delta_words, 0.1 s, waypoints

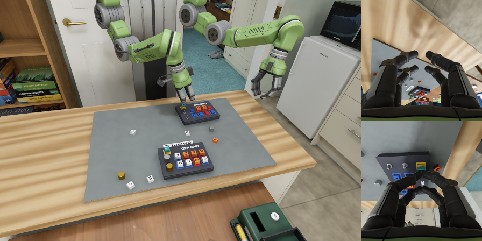R 46 472 732, 29 95 12, -32 -2 95, 0, tips 18 -7 147, 18 9 147, -18 6 146, -18 -5 146. L 355 435 735, -17 97 -17, 70 0 -72, 14, tips 18 15 147, 18 -15 147, -18 -15 147, -18 15 147. Base. Camera 546, 3 63 78, 100 -4 0

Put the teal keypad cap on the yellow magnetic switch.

R right 1 down 5 near 1 tipaway 0 close 1t500508496i500489495m500491496r500510496 L right 1 open 1t500501500i500500500m500500500r500500501 B500500500
